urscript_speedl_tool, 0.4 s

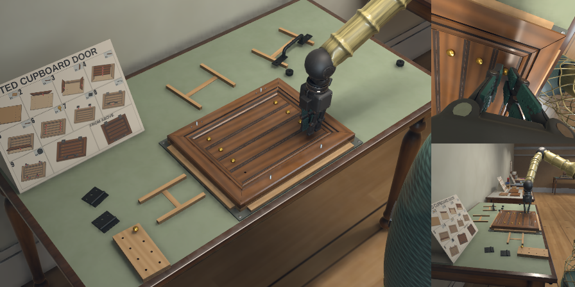R 296 1299 1390, 0 100 0, 62 0 -78, 14. Base. Camera 1361, 1 70 71, 100 -1 0

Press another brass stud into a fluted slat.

speedl(in_tool([0.000, 0.000, 0.023, 0.00, 0.00, 0.00]), a=5)
rq_move(240)
set_base([0.000, 0.000, 0.000])
